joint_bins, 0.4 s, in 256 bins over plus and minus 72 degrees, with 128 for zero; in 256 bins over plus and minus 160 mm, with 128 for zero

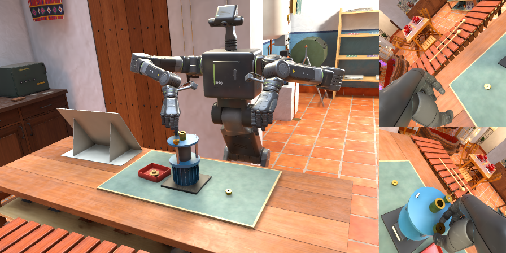R joints 103 29 -106 95 73 -52 48, 538 -42 1071, 0 0 -100, 88 47 0, 11, tips 15 29 125, 15 65 126, 6 44 74, -10 40 66, -21 39 60. L joints 81 61 -68 99 70 -71 29, 533 312 1114, 0 0 -100, -99 15 0, 21, tips 15 -22 124, 15 -72 125, 7 -43 74, -10 -40 66, -21 -39 59. Torso joints 375. Base. Camera 1573 611 1519, -82 -47 -33, -47 88 -7

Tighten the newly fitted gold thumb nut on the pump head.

127 125 130 129 119 118 148 0 129 134 126 130 120 126 128 128 124 128 128 125 129 128 125 127 127 127 128 127 129 129 56 128 128 128 128 128 128 128 128 128 128 128 128 128 128 128 129 128 128 128
